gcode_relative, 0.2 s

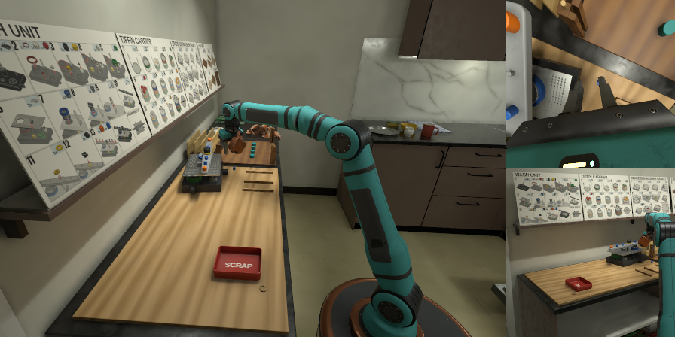R 712 -583 112, 13 -19 -97, -83 -55 0, 29. Camera 575 646 579, 1 -91 -42, -100 -2 2

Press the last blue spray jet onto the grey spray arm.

G91 G1 X-10.1 Y4.5 Z-25.7 A-0.1 B-0.4 C1.1 S28.8
